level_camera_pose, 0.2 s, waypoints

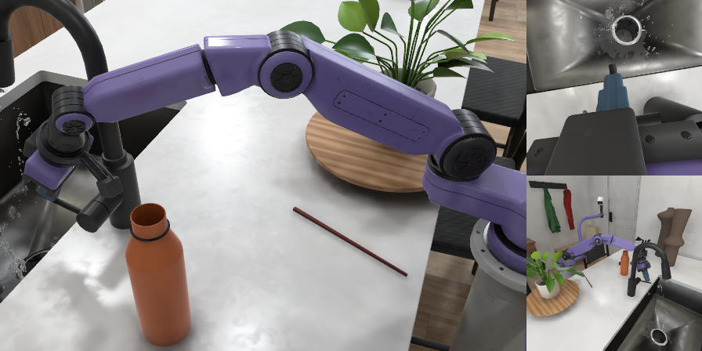R -330 571 676, -42 86 29, 35 -14 93, 0. Camera 680, 0 63 78, 100 0 0
R417643419458586529535486593000

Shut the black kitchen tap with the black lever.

R417645419
